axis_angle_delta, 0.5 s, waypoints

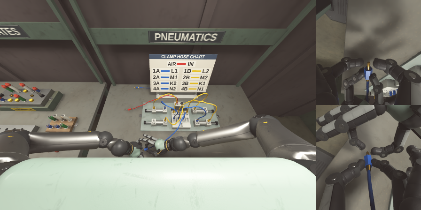R 254 66 84, -1 80 -59, 77 39 51, 8, tips 0 -14 144, 23 78 145, 0 12 146, -23 86 142. L 244 104 64, 8 -35 -93, 97 24 0, 15, tips 0 17 129, 23 -102 129, 0 -16 130, -23 -97 134. Base. Head 0 57. Camera 124 0 817, 54 0 -84, 0 -100 0

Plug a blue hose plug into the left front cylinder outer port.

right position: 3.5 -0.9 6.0; rotation: -0.50 -0.76 0.42 30.3; gripper: 0.0; thumb: 0.0 2.5 -1.3; index: 0.0 0.0 0.0; middle: 0.0 -3.8 -2.5; ring: 0.0 0.2 -0.2
left position: 2.8 12.4 2.4; rotation: 0.91 0.08 -0.40 10.2; gripper: 1.5; thumb: 0.0 0.0 -0.1; index: 0.0 0.0 0.0; middle: 0.0 0.0 0.0; ring: 0.0 -0.5 -0.5
base: 0.0 0.0 0.0
